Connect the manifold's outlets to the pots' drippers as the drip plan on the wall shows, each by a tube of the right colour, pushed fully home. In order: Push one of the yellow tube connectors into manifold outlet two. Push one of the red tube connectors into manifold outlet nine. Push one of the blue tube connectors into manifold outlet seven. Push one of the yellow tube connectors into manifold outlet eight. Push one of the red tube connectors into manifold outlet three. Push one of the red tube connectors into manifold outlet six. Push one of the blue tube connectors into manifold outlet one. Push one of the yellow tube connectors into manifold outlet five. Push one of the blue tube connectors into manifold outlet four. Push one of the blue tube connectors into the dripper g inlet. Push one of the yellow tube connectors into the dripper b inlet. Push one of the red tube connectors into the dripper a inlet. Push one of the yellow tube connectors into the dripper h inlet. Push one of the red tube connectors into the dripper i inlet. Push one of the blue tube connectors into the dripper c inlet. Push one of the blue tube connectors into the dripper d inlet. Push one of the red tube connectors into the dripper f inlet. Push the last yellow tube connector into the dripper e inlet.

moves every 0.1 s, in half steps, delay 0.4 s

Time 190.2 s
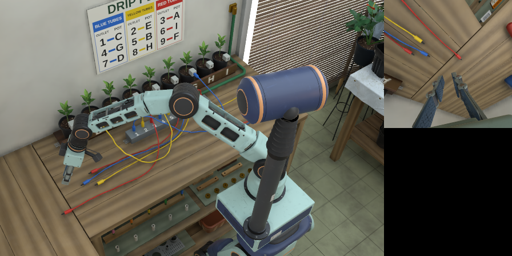C548 R391837483466594495508498400026e499742492

R512572503500468502500
R510566503500472502500
R504550504500482500500
R500530500500490500500
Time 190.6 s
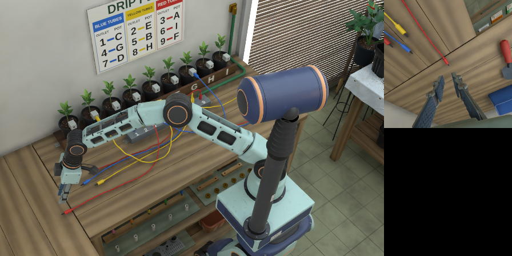C548 R390849470469594488535500406026e493751491

R500518500
hold
hold
R500500502
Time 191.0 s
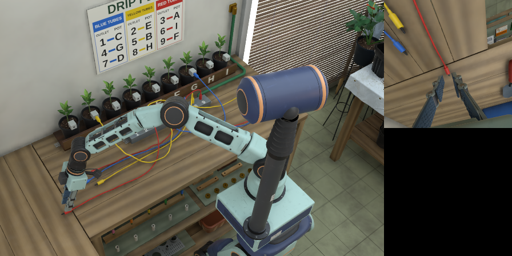C548 R391859471471594484549500413026e491757495

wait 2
R502508502500496500500
R502516502500492500500
R500528504500492500500
R500534504498494500500
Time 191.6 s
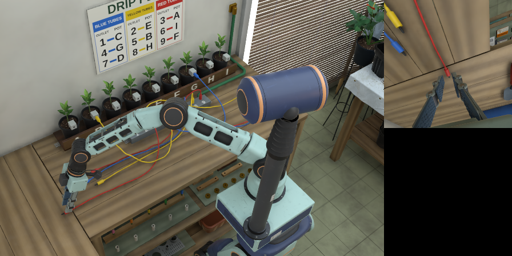C548 R391861471471594484549500413026e491759495

R500530502
R500520500
R502510498
R502508498
